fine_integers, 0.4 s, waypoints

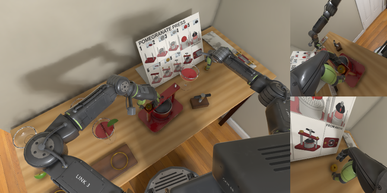R 658 -390 52, 1 1 -100, 85 -52 0, 46, tips 15 16 124, 23 77 125, 6 78 126, -10 40 66, -21 39 59. L 444 70 196, 0 -1 -100, 4 100 -1, 39, tips 15 -19 125, 24 -74 126, 7 -74 126, -10 -40 66, -21 -39 60. Base. Camera 96 190 915, 48 -15 -87, -33 -94 -2
65782,-39050,5246,-27402,-15348,-161,4608,1474,1621,12418,2327,7700,12548,638,7759,12559,-993,3996,6620,-2133,3907,5925,44399,6959,19616,551,31371,-89,3926,1511,-1941,12460,2382,-7355,12559,652,-7378,12570,-974,-4035,6607,-2139,-3907,5961,0,0,0

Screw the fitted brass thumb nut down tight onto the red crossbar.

65793,-39022,5231,-27397,-15352,-157,4594,1469,1634,12419,2308,7742,12543,677,7838,12561,-999,3987,6621,-2124,3878,5843,44569,6886,19672,-8153,30290,-116,3937,1522,-1948,12462,2380,-7359,12557,650,-7383,12566,-983,-4058,6554,-2126,-3911,5905,0,0,1
